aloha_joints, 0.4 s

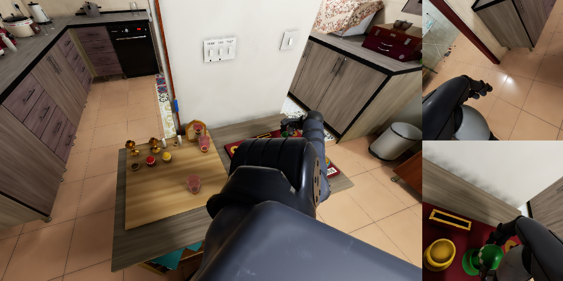R joints -28 32 85 66 46 -61 -25, 46 -808 90, 0 1 -100, 51 -86 -1, 34, tips 15 22 124, 24 70 125, 6 70 126, -10 43 56, -22 42 51. L joints 60 92 -67 141 52 -69 69, 400 340 297, 0 0 -100, -98 -20 0, 96, tips 15 12 123, 21 -106 124, 4 -106 125, -13 -107 122, -28 -104 102. Torso joints 815. Base. Head -61 47. Camera 88 -71 726, 33 -60 -73, -88 -48 0
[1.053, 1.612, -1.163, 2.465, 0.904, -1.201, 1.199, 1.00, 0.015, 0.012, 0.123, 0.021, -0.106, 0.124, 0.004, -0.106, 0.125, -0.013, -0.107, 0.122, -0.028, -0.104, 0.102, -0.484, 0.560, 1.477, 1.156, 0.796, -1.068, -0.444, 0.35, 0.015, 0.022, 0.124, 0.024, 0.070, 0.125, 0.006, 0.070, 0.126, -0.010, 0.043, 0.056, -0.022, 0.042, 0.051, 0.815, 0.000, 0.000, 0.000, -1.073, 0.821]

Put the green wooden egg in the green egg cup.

[1.053, 1.610, -1.163, 2.464, 0.904, -1.203, 1.199, 1.00, 0.015, 0.012, 0.123, 0.021, -0.106, 0.124, 0.004, -0.106, 0.125, -0.013, -0.107, 0.122, -0.028, -0.104, 0.102, -0.475, 0.559, 1.468, 1.144, 0.791, -1.052, -0.450, 0.20, 0.016, 0.035, 0.121, 0.023, 0.063, 0.124, 0.006, 0.063, 0.124, -0.010, 0.044, 0.056, -0.021, 0.041, 0.051, 0.815, 0.000, 0.000, 0.000, -1.073, 0.821]
